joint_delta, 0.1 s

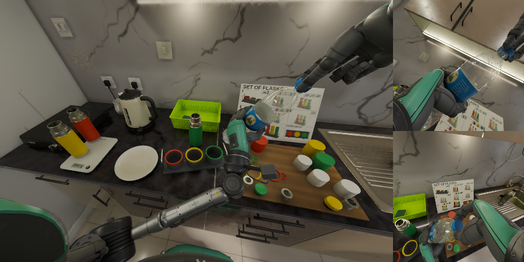R joints 139 63 -97 128 89 -89 112, 405 -162 443, 23 39 -89, 79 -62 -7, 23, tips 8 27 124, 24 63 125, 7 68 126, -9 41 57, -21 41 52. L joints 18 6 -59 110 -80 -52 138, 461 -117 302, 76 -64 0, -53 -63 -57, 38, tips 18 -21 123, 21 -78 125, 4 -70 128, -13 -72 121, -28 -78 109. Torso joints 348. Base. Head 10 40. Camera 99 14 552, 73 13 -67, 17 -99 -1

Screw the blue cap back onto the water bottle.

R512409479416587396703488t512509499i499499500m499493498r499501499l500500500 L499499500498497497505485t500457484i500516498m501521491r500506499l500503500 B500500500
